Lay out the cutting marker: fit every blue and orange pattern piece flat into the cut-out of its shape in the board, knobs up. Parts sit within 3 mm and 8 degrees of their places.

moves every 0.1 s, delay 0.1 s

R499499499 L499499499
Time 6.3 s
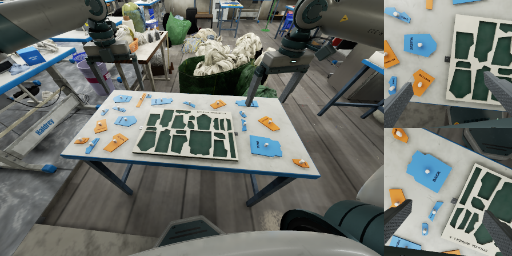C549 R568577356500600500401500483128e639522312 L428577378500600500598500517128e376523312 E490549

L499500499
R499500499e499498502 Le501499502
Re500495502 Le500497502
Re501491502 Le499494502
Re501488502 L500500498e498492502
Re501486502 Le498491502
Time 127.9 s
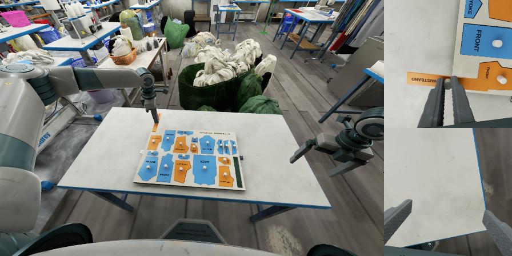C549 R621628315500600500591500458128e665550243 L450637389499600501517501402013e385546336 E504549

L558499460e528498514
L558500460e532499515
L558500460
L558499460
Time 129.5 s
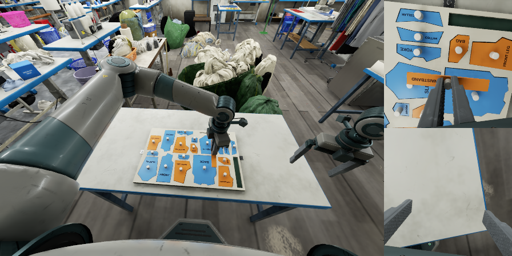C549 R621629315500600500591500458128e665550243 L527637337499600500517500401013e443548350 E504549

L555502462
L549505466
L541509471
L531514478
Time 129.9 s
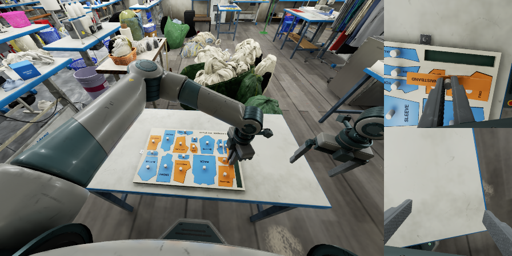C549 R621628315500600500591500458128e665550243 L544638326499600500517500402013e463549347 E504549

L521519484
L512519490
L505516495
L502511497
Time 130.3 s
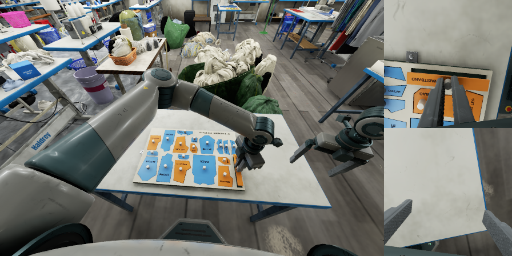C549 R620628315500600500591500458128e665550243 L551644321499600500517500402013e473554345 E504549

hold
L499502499
hold
hold
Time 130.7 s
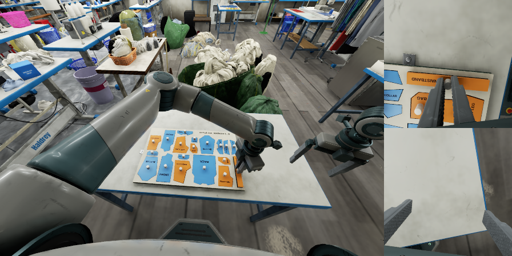C549 R620628315500600500591500458128e665550243 L552647320500600500517500401013e474556344 E504549

hold
L498500499
L498501499
L498502499
L499504499
L499505500
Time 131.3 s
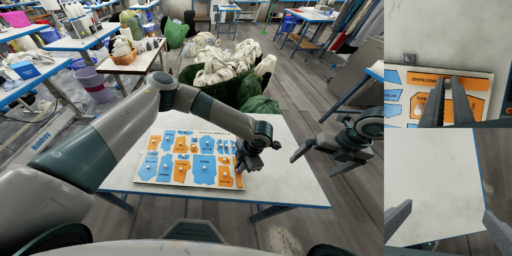C549 R620628315500600500591500458128e665550243 L552647320500600500517500401013e474557344 E504549

L499505499
hold
L499501499
hold
